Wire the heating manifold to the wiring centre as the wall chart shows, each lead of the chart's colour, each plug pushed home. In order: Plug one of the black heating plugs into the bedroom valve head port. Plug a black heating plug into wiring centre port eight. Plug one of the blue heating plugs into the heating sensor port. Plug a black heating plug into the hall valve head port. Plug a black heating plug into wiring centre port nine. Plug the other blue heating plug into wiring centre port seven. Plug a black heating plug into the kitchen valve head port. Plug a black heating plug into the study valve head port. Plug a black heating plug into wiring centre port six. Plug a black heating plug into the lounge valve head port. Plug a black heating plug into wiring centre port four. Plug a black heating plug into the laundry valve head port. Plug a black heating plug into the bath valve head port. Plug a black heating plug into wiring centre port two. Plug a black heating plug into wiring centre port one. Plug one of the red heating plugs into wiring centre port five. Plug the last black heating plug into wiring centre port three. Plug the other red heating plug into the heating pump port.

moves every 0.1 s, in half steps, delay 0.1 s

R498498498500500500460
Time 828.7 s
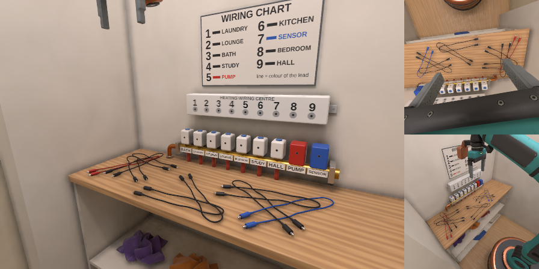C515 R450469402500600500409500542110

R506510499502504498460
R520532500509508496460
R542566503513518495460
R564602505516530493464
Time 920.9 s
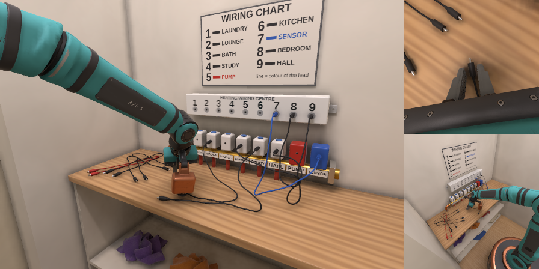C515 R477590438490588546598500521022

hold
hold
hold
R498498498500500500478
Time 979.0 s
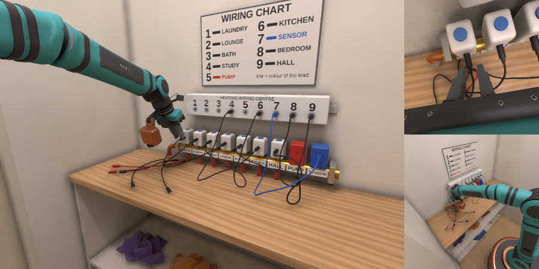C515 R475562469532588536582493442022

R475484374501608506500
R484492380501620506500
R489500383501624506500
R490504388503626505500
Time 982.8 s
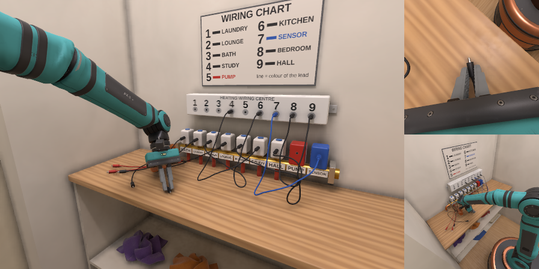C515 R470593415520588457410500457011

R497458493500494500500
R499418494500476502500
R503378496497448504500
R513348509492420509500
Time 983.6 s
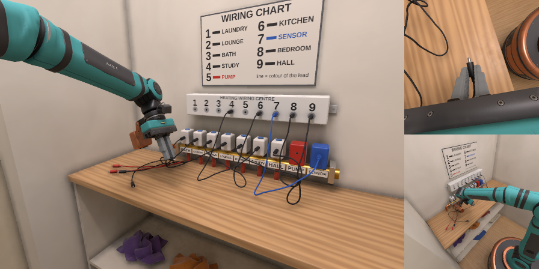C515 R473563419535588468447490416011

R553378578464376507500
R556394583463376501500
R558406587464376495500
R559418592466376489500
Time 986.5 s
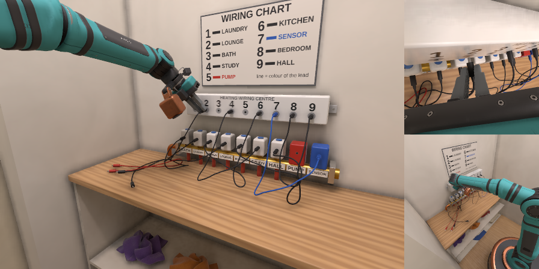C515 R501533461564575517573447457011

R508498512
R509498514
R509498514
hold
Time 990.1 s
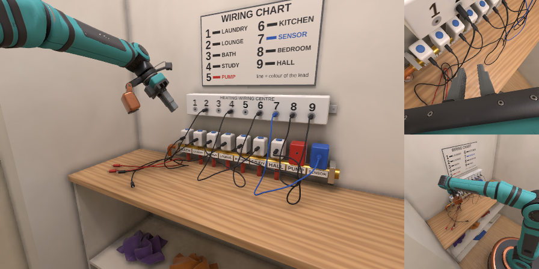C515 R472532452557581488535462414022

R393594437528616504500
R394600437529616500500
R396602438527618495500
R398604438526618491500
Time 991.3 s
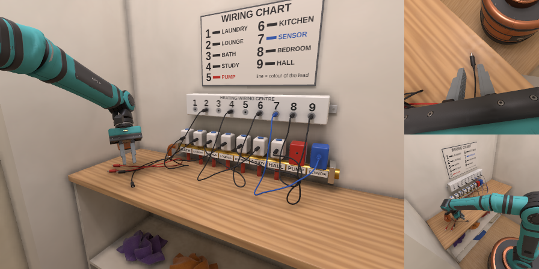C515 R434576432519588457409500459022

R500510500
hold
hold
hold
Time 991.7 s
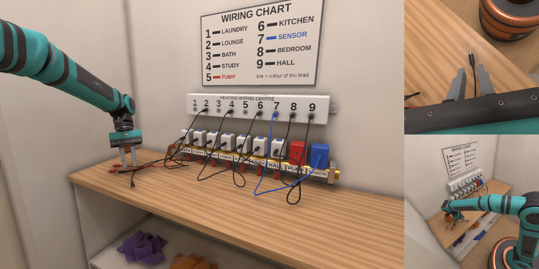C515 R433579432519588457408500461022

R508516483
R514534470
R518550463
R515556466
R509554477
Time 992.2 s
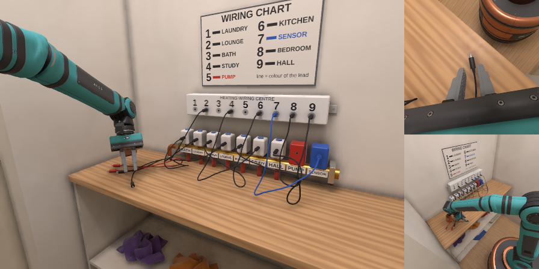C515 R435583429519588457408500461022

R505548487
R501536494
R501524496
R500512498
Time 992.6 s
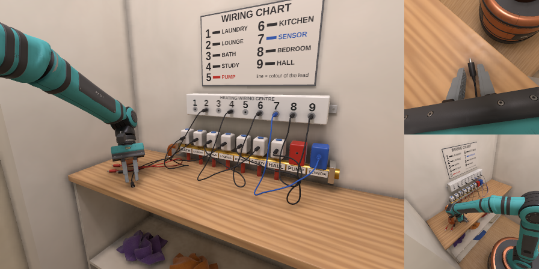C515 R436591427519588457408500460022

hold
hold
hold
hold
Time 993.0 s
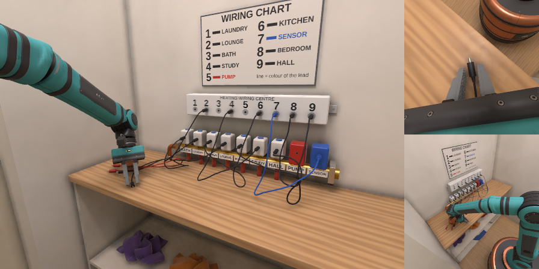C515 R436593427519588457408500460022

R500498498500500500478
hold
hold
hold
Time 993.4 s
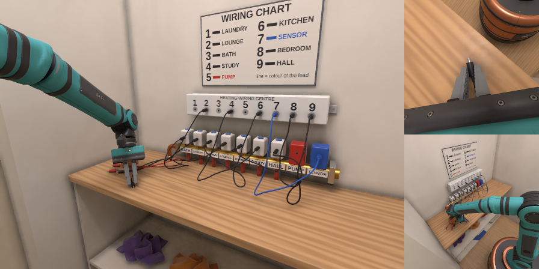C515 R436593427519588457408500460012

R500484498
R501458496500496502500
R512420502499478504500
R530382514496448509500
R551356531491418513500
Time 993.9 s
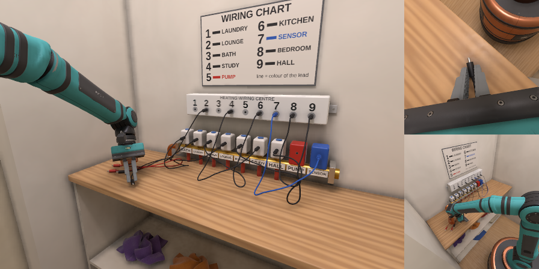C515 R436590427519588457409500460012

R566346544487396514500
R579346555483384511500
R584350560482376510500
R589354563480374506500
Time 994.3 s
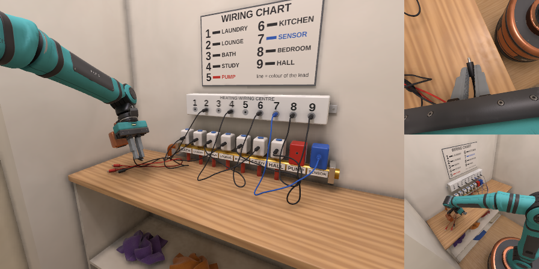C515 R445567432531588465438491422012

R591360564479372504500
R595366564478372499500
R595376564478372496500
R600392568479372492500
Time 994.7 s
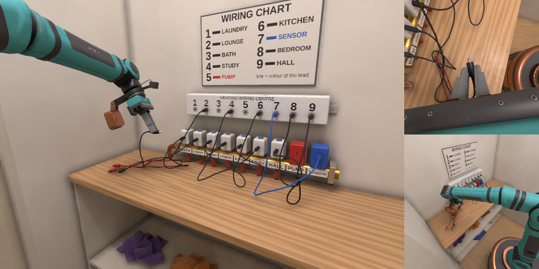C515 R458546442546587482499480402012

R604410570482372488500
R607438577484380487500
R607472583487392485500
R596498581491416486500
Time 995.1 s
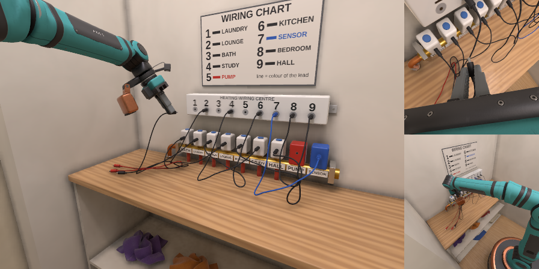C515 R473532452553585506558470424012

R574514575496444489500
R550516555
R526510532
R511506515
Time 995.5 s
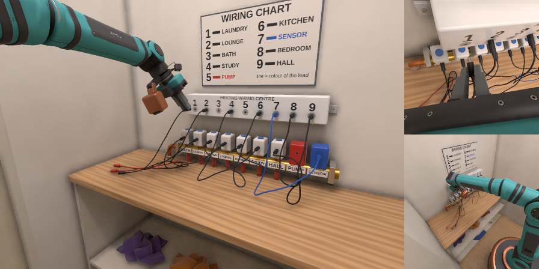C515 R486532464552582522579463451012

hold
hold
hold
hold
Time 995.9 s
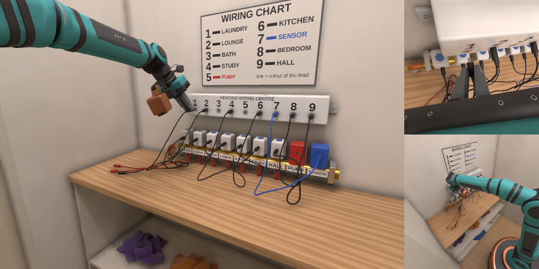C515 R487533466552582524580463453012

R502498500
R503500505
R506500509502498498500
R506500511
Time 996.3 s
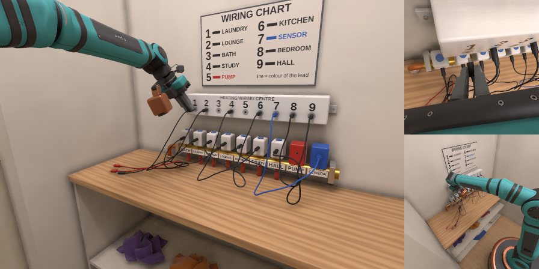C515 R488533466552582524580463453012

R508498512
R508496512500500500500
R508496512
R508498512
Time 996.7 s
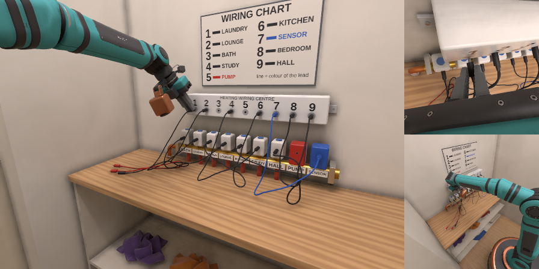C515 R489533468553581525580463453012

R507498514
R509498516
hold
R508500512
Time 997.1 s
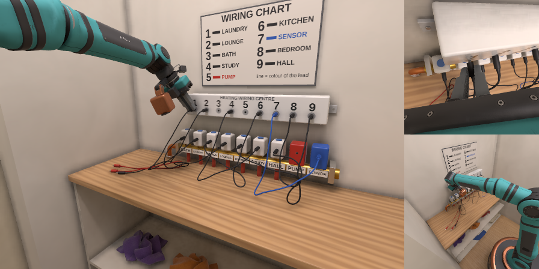C515 R490533470552582523580463453012

R505500507
R502500502
R500500500
hold
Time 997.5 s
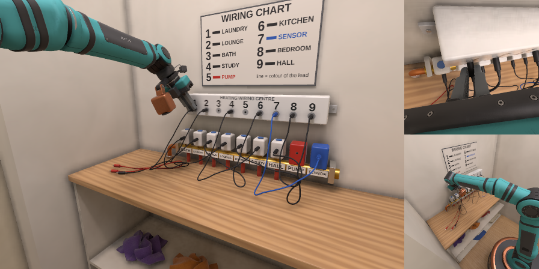C515 R490533470552582523580462453012

hold
hold
R500498498500500500500
hold
hold
hold
R498496498
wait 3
R498496498500500500510
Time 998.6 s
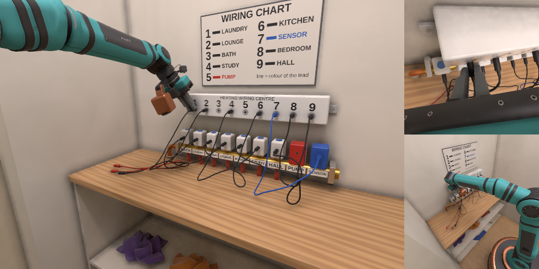C515 R490533470553582523580462453012

hold
hold
R500498498
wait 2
R485480493502502500500
R466464485502510500500
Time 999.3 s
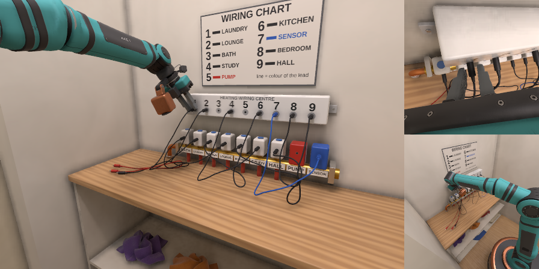C515 R490533470552582523580462453022

R435450468502538502500
R410452453501572506500
R397472446500600510500
R395492444502618511500
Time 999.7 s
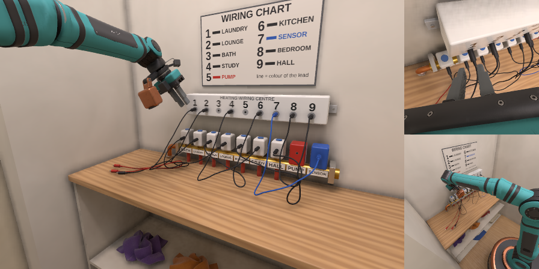C515 R483527467554582517573464442022

R399510444501626513500
R403518445504630511500
R405526448504632511500
R406528450506632509500
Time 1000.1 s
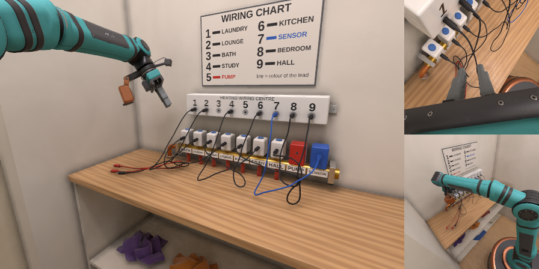C515 R468527459549586485528469409022

R406530450506632509500
R408530450509632508500
R410532451509630506500
R410534451509630506500
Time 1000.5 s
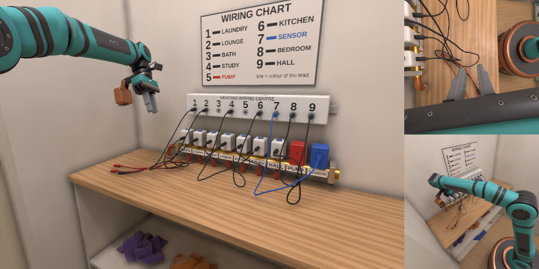C515 R452533451523589461458473413022

R412534453511630504500
R411534455512632502500
R411534457512632500500
R413534458511632498500
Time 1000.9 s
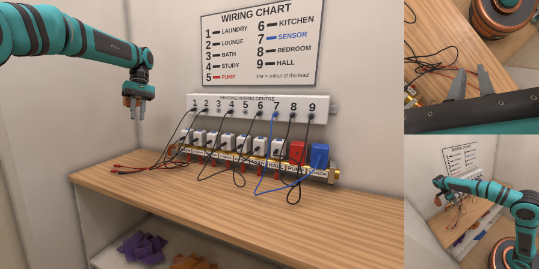C515 R438538445495592461413477457022

R414536460511630496500
R416538460509630494500
R417540465507630493500
R419540467506630491500
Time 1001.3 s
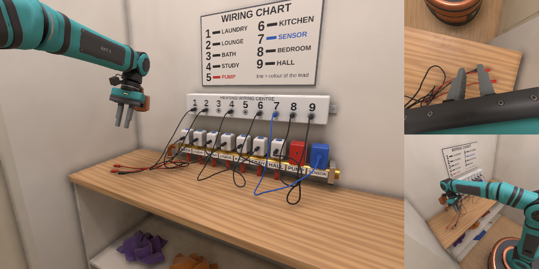C515 R425544439476594477404480520022

R424544472502628492500
R429550479497628493500
R440558492491626496500
R451570508485624503500
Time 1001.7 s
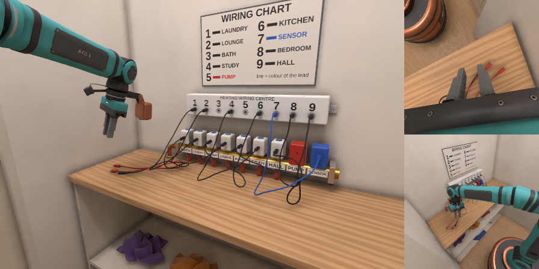C515 R414551436471596495437484576022

R472586539479618514500
R495600566475610523500
R517606587476590530500
R530602594481568531500
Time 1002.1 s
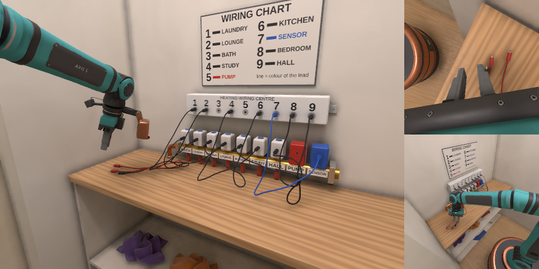C515 R410564442465593505493492599022

R532584582489542524500
R528564561494524517500
R519538537
R509520518
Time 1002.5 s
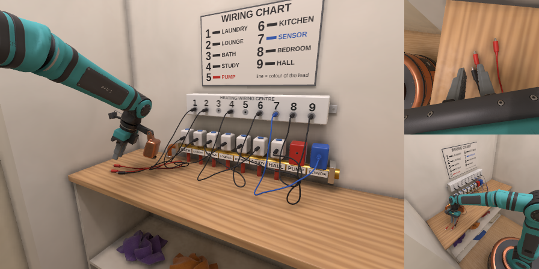C515 R414577454454589508517500598022

hold
hold
hold
hold
R484516501
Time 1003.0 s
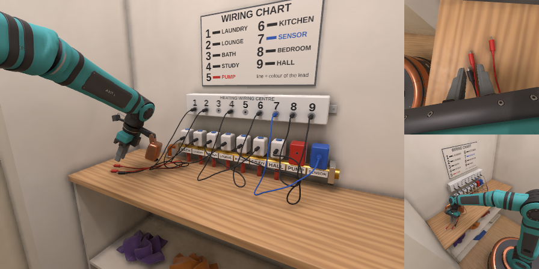C515 R415579455454588509519500598022

R469534504
R460550506
R464556505
R477554503
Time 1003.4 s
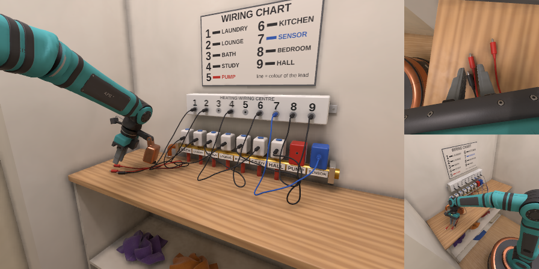C515 R412583456454588509519500598022

R488548500
R496534499500502500500
R498524498
hold
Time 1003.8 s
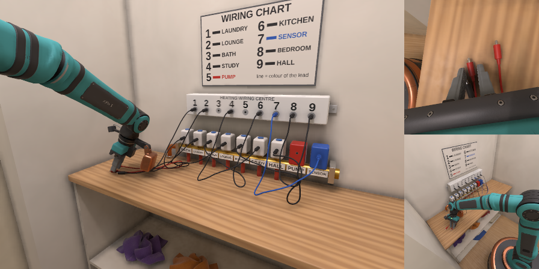C515 R409590457454588509519500598022

hold
hold
hold
hold
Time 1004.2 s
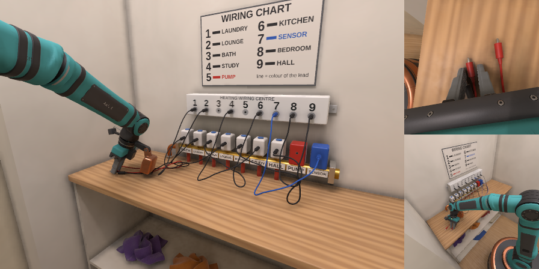C515 R409593457454588509519500598022

hold
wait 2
R500498498500500500478
hold
hold
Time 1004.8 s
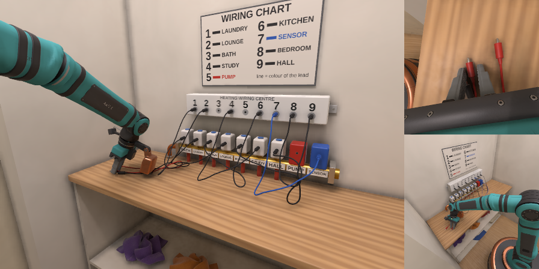C515 R409593457454588509519500598020

hold
hold
R502480500
R504454503500504498500
R514412509500514490500
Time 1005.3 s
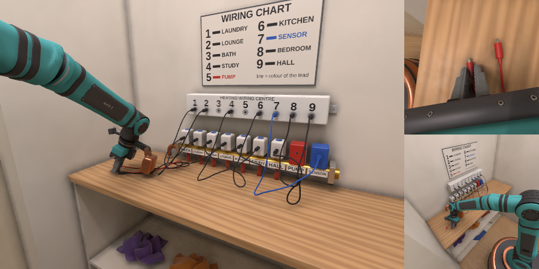C515 R409592457454588509519500598012

R527372518499526484500
R546342526499540475500
R561328533496552471500
R577328532494562470500
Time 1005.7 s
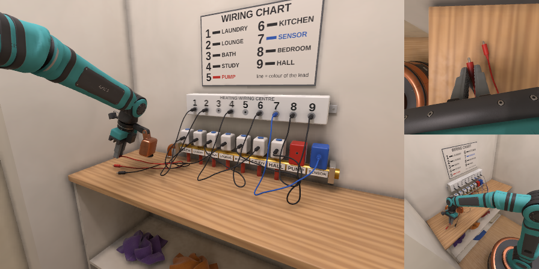C515 R412578459461591513529499596012

R592332527493568472500
R613344517494572478500
R631356507495574485500
R650376494497574493500
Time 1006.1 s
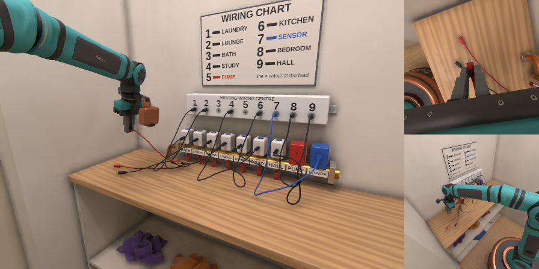C515 R427550464482596520562496578012

R662392484500572498500
R673410474505570503500
R678424467509570506500
R684438458511570506500
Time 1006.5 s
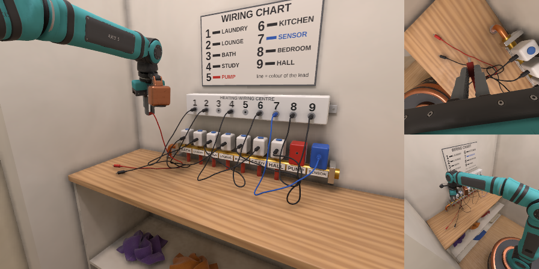C515 R448535462490597524584495554012

R685452452513570507500
R687462447513568505500
R686474440515568505500
R685484434516568503500
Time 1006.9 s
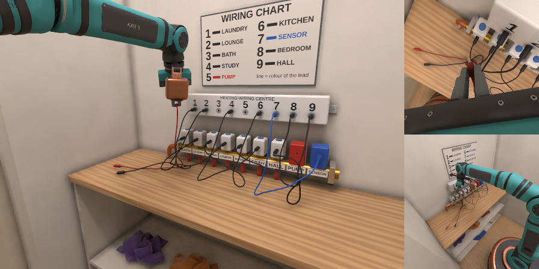C515 R478526455498594533599497516012

R684494428516568501500
R681506423515568499500
R678518420515568499500
R669530431515564499500
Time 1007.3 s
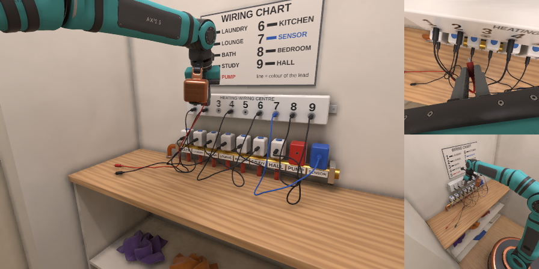C515 R503525446507592539599498485012

R656540446513558499500
R628540473509544498500
R594536501505530497500
R558526514
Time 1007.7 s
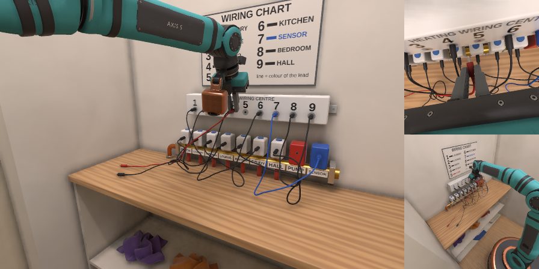C515 R527530437520589541589501455012

hold
R511506506
hold
hold
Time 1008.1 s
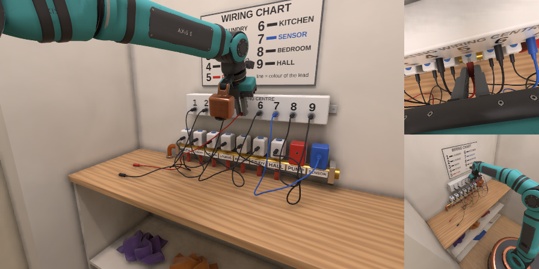C515 R534534439524589540586500449012

hold
hold
hold
R496496499
R494496499
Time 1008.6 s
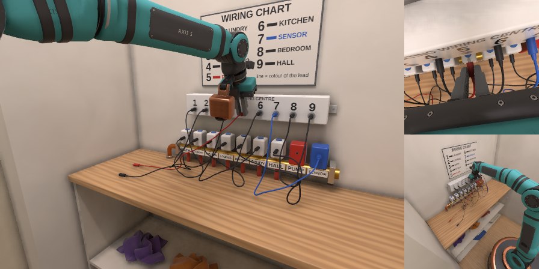C515 R535534439524589540586500449012

hold
hold
hold
hold
hold
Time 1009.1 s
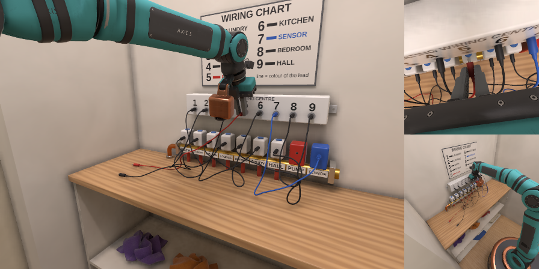C515 R534534439524589540586500449012

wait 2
R498496502
R501494506502500498500
R502494509
R504494511
R504496511
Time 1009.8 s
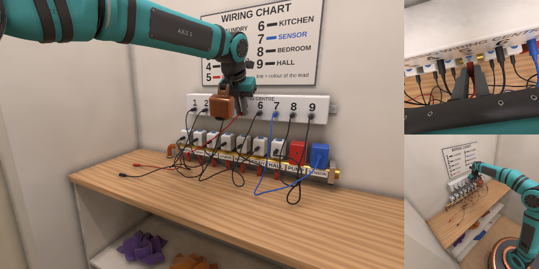C515 R535533440524588541586500449012

R504496511
R506496511
R506496511
R505498513
